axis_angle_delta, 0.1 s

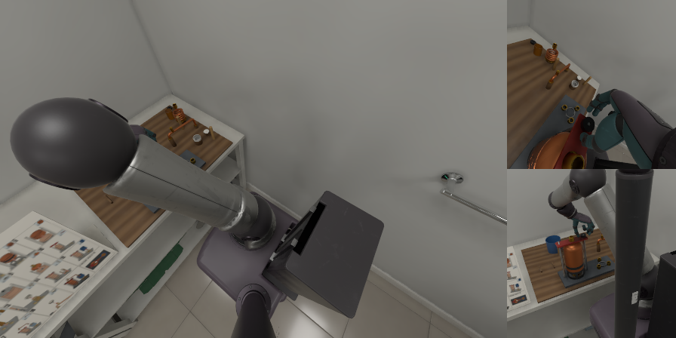R 542 12 1029, 0 0 -100, 1 -100 0, 42, tips 15 18 124, 24 75 125, 6 75 125, -10 41 63, -21 39 57. Base. Camera -18 100 1547, 30 -42 -86, -81 -58 0

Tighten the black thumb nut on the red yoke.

position: -0.1 0.2 -0.1; rotation: 0.00 0.00 1.00 35.5; thumb: 0.0 -0.1 0.0; index: 0.0 0.1 0.0; middle: 0.0 0.0 0.0; ring: 0.0 0.0 0.2; little: 0.0 0.0 0.1
base: 0.0 0.0 0.0
